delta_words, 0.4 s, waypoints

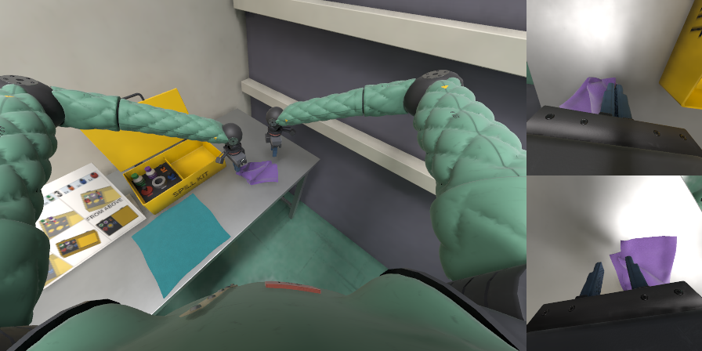R 56 666 675, 0 100 -1, 15 -1 -99, 39. L -125 654 544, 0 100 0, -65 0 76, 2. Base. Head -5 52. Camera 752, 0 79 61, 100 0 0

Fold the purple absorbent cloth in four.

R left 4 down 12 cw 18 L down 1 open 3 B500500500
